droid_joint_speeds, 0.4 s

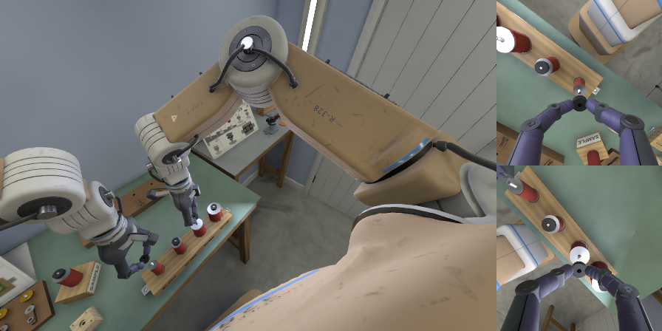R joints 114 -6 -131 86 -48 27 -148, 399 -72 141, -1 -1 -100, 88 -47 0, 15, tips 0 -16 146, 0 16 146. L joints 104 2 -110 93 -70 12 143, 364 83 141, 0 1 -100, -79 62 0, 15, tips 0 17 146, 0 -15 146. Torso joints 586. Base. Camera 81 -45 611, 58 -44 -68, -60 -80 0

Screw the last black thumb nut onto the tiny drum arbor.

[0.01, -0.01, 0.01, 0.01, -0.01, 0.00, 0.02, 0.99, 0.000, 0.000, 0.000, 0.000, 0.001, 0.003, 0.00, 0.02, 0.01, 0.04, 0.00, -0.01, 0.01, 0.99, 0.000, 0.000, 0.000, 0.000, 0.000, 0.000, 0.000, -0.011, 0.008, 0.023]
